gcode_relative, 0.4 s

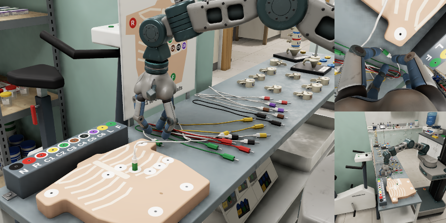R 613 -5 51, 8 -2 -100, 98 -18 8, 96, tips 0 -47 158, 18 0 157, 0 68 157, -18 0 157. Base. Camera 35 651 459, 58 -72 -39, -78 -63 0

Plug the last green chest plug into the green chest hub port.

G91 G1 X4.9 Y0.3 Z-21.9 A0.0 B0.1 C-0.5 S96.6
